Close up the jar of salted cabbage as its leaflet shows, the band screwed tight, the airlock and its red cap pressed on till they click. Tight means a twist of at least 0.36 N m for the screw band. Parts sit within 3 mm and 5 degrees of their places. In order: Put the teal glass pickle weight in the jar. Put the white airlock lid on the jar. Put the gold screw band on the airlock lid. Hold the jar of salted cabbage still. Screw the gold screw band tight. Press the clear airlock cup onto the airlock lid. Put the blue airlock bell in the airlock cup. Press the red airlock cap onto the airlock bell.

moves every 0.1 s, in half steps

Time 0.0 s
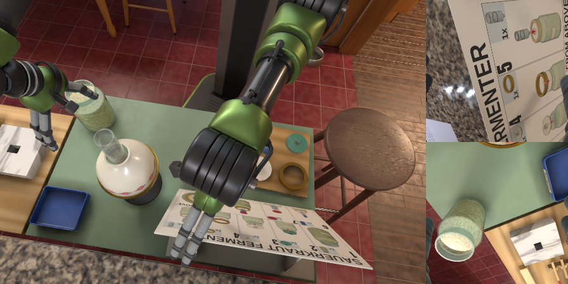C565 R425628320500600500453500412126t500425646i512574647m488574647e446541381 L499627264478588458541548578126t500575645i512426647m488426647e545567351

R503496507 L502498504t500499500i500501500m500501500
R487498512498508501500 L514494498500502500500t500491500i500509500m500509500
R463500515494520500500 L534490488499506503500t500488500i500512500m500512500
R428504530489536500500 L564484478499512503500t500489500i500511500m500511500
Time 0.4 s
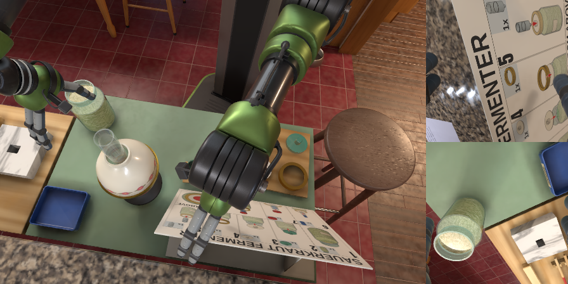C565 R420628321500600498447498415126t500425646i512574647m488574647e445542382 L503626262476588458543548576112t500565646i512436647m488436647e546568350

R397508540486554502500 L593476473499518503500t500489500i500511500m500511500
R374512556483568501500 L618472471499522503500t500489500i500511500m500511500
R366514568483576501500 L635470475497524503500t500489500i500511500m500511500
R366516583484580498500 L643474485499524503500t500489500i500511500m500511500
